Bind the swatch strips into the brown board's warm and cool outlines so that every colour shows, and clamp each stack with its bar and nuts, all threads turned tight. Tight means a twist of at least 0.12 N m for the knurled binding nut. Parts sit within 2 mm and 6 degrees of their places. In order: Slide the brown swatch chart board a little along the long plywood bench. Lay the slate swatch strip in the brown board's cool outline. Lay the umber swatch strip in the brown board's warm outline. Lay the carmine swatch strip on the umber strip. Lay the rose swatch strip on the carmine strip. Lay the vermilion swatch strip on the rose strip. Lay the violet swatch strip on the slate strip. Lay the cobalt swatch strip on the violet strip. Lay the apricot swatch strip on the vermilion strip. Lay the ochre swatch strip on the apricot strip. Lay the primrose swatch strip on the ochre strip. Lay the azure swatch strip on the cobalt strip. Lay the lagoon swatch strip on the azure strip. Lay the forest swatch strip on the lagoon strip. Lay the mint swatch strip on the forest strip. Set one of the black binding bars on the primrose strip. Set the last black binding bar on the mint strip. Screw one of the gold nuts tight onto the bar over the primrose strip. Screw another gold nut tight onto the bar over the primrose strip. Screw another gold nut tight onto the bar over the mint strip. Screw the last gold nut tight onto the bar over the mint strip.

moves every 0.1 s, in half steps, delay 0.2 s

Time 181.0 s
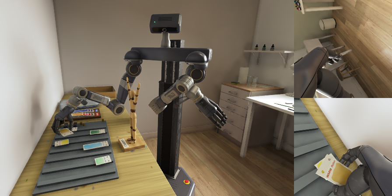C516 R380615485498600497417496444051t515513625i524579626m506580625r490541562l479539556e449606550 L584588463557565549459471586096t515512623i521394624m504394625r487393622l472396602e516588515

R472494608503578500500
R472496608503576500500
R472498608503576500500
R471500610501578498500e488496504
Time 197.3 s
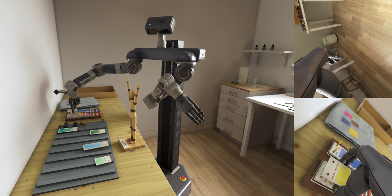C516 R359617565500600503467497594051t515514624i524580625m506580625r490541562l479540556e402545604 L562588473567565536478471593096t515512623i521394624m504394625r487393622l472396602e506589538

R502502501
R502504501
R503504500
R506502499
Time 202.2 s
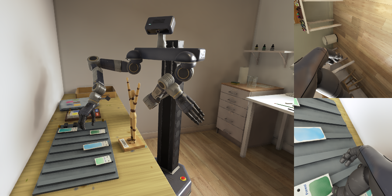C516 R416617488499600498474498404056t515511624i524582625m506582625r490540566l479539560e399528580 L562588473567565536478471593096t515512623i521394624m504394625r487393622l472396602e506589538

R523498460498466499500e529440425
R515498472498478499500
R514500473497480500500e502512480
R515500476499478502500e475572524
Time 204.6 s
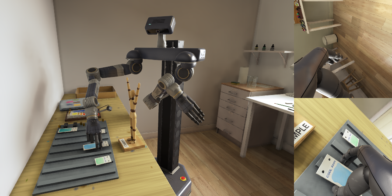C516 R433628462501600497539497408052t515513624i524580625m506580625r490540566l479539560e405549557 L562588473567565536478471593096t515512623i521394624m504394625r487393622l472396602e507589538

Rt500504500r500500498l500500498
Rr500500497
Ri500498500m499498500l500500497
Rt501504500r500501498
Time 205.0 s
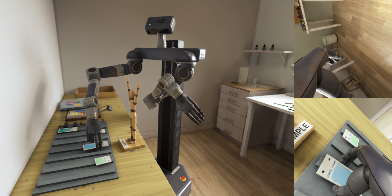C516 R433628462501600497539497408052t515514624i524580625m507581625r490540564l479539558e405549557 L562588473567565536478471593096t515512623i521394624m504394625r487393622l472396602e507589538

hold
hold
R502494501
R500482503
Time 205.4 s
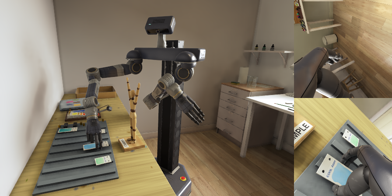C516 R433628462501600497539497408051t515514625i524580625m506580625r490541562l479539557e405549557 L562588473567565536478471593096t515512623i521394624m504394625r487393622l472396602e507589538

R499468504
R492460519500502500500
R480460535500508500500e483460534
R467470550500524500500e482434539
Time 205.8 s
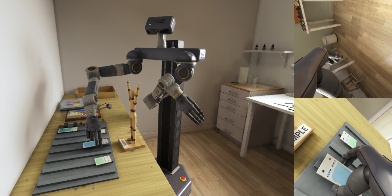C516 R432621465501600497537497407051t515514625i524580625m506580625r490541562l479539557e403545560 L562588473567565536478471593096t515512623i521394624m504394625r487393622l472396602e507589538

R463484559500538500500e490412532
R462492564500546500500e496416529
R466494562501546498500e494456543
R468496556501544498500e491502555
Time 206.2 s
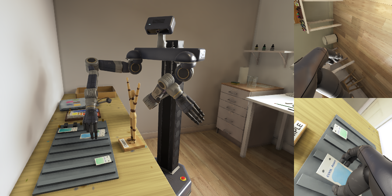C516 R424618476500600497514497401051t515514625i524580625m506580625r490541562l479539557e401528568 L562588473567565536478471593096t515512623i521394624m504394625r487393622l472396602e507589538

R467496553500544500500
R462494561500550500500
R449492579500564500500
R440492592500576500500e506550595
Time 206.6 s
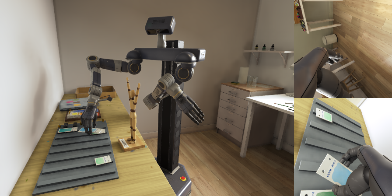C516 R415617491499600497473497404051t515514625i524580625m506580625r490541562l479539557e399532583 L562588473567565536478471593096t515512623i521394624m504394625r487393622l472396602e506589538

R437490595500580500500e512538580
R436492597502580501500t499504500r500500499l500500499e514526566
R438494598502580501500e516522558
R438494598502580501500e515518548
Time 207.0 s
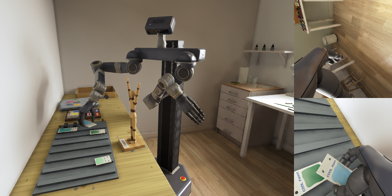C516 R403616510498600497428497431051t515514625i524580625m506580625r490541562l479540557e402541603 L562588473567565536478471593096t515512623i521394624m504394625r487393622l472396602e506589538

R438494598502580501500e514512539
R438494598503580500500e513510534
R438496598503580500500e514516529
R437498600503580500500e513514524
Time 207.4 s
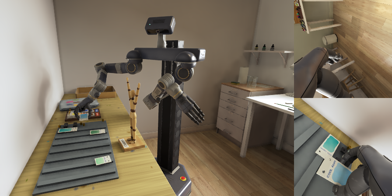C516 R387614535497600499400497492051t514514625i524580625m506580625r490541562l478540556e405544613 L562588473567565536478471593096t515512623i521394624m504394625r487393622l472396602e506589538

R437500600501580498500e512512521
R437500600501580498500e508504513
R438500598502580501500e504500508
R436498597502580501500e504506505
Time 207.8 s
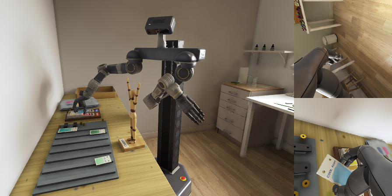C516 R375614554498600500410498544051t514514625i524580625m506580625r490541562l478540556e409547619 L562588473567565536478471593096t515512623i521394624m504394625r487393622l472396602e506589538

R436498597500580500500e503510502
R440500595501574498500e501508498
R445502588503558500500e500506497
R455506571502540501500e502506501
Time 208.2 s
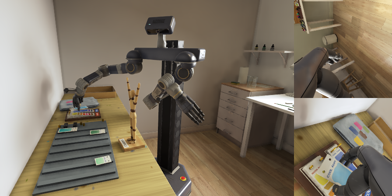C516 R361614576499600502450498587051t514514625i524580625m506580625r490541562l478540556e410548620 L562588473567565536478471593096t515512623i521394624m504394625r487393622l472396602e507589538

R472512546t501504499m501498499
R487512525502504501500
hold
hold
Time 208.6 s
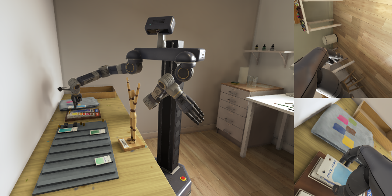C516 R354617587499600503467497594051t515514624i524580625m507580625r490541562l478540556e410550621 L562588473567565536478471593096t515512623i521394624m504394625r487393622l472396602e506589538

hold
hold
R500500500
R500504500
R502504501
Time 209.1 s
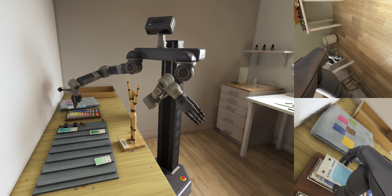C516 R354617588499600503467497594051t515514624i524580625m507580625r490541562l478540556e410550620 L562588473567565536478471593096t515512623i521394624m504394625r487393622l472396602e506589538

R503504500
hold
R503502500499500502500
R502502501
